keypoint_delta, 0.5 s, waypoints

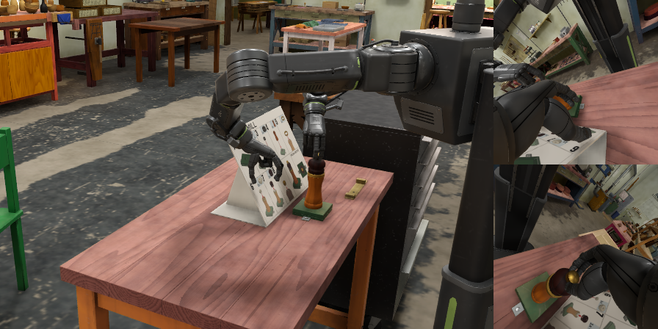R 225 507 1496, 0 100 0, -4 0 -100, 17, tips 13 25 104, 20 56 105, 5 55 104, -8 34 51, -17 33 46. L 72 538 1375, 12 99 -3, -97 11 -21, 50, tips 12 -8 105, 20 -70 105, 5 -71 105, -8 -34 56, -18 -33 51. Base. Camera 690, 1 34 94, 100 -4 0

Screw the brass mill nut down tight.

R503500500516500475482500525t502517494i499490498m500492498r500501497l500501497 L501500500495500500504499502t500500500i500501500m500500500r500500500l500500500 B500500500
